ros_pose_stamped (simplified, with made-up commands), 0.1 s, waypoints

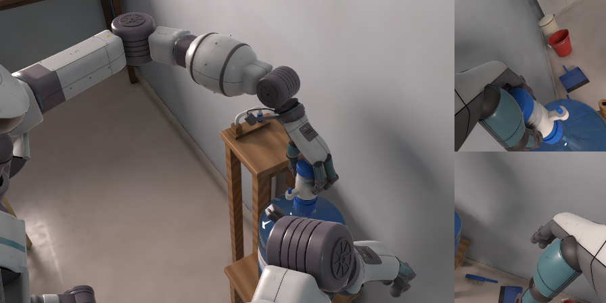R 675 -392 989, 0 0 -100, 100 0 0, 119, tips 21 -14 152, 30 130 154, 6 130 155. L 808 -16 853, 4 -1 -100, -38 92 -3, 49, tips 20 -22 153, 34 -92 154, 8 -91 154. Camera 371 -672 1664, 24 70 -67, 93 -36 -4
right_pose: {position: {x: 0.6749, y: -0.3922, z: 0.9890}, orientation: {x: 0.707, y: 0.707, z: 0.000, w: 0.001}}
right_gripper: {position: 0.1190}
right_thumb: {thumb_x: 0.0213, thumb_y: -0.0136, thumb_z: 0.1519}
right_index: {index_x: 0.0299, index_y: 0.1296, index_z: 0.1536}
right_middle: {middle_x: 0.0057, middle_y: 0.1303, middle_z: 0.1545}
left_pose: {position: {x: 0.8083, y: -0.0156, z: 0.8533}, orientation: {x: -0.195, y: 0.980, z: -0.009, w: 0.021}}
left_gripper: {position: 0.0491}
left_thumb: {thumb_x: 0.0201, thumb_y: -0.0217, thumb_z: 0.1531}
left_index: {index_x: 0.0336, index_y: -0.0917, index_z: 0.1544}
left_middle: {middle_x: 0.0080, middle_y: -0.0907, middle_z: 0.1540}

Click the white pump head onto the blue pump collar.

right_pose: {position: {x: 0.6767, y: -0.3929, z: 0.9876}, orientation: {x: 0.707, y: 0.707, z: 0.000, w: 0.000}}
right_thumb: {thumb_x: 0.0212, thumb_y: -0.0135, thumb_z: 0.1519}
right_index: {index_x: 0.0300, index_y: 0.1295, index_z: 0.1536}
right_middle: {middle_x: 0.0057, middle_y: 0.1302, middle_z: 0.1545}
left_pose: {position: {x: 0.8063, y: -0.0155, z: 0.8276}, orientation: {x: -0.194, y: 0.981, z: -0.006, w: 0.018}}
left_gripper: {position: 0.0344}
left_thumb: {thumb_x: 0.0246, thumb_y: -0.0613, thumb_z: 0.1420}
left_index: {index_x: 0.0315, index_y: -0.0718, index_z: 0.1499}
left_middle: {middle_x: 0.0079, middle_y: -0.0733, middle_z: 0.1485}
